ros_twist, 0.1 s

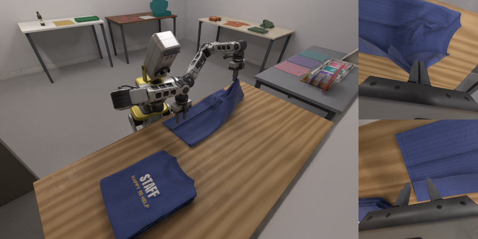R 305 26 902, 0 0 -100, -17 99 0, 40. L 231 491 1008, 11 1 -99, -17 99 -1, 3. Base. Camera 925 -373 1540, -64 40 -65, 51 86 2

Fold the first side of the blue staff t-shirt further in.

right_twist: {linear: {x: 0.000, y: 0.000, z: 0.000}, angular: {x: 0.00, y: 0.00, z: 0.00}}
right_gripper: {position: 0.040}
left_twist: {linear: {x: 0.114, y: 0.031, z: 0.028}, angular: {x: 0.00, y: 0.00, z: 0.00}}
left_gripper: {position: 0.001}
cmd_vel: {linear: {x: 0.000, y: 0.000}, angular: {z: 0.00}}
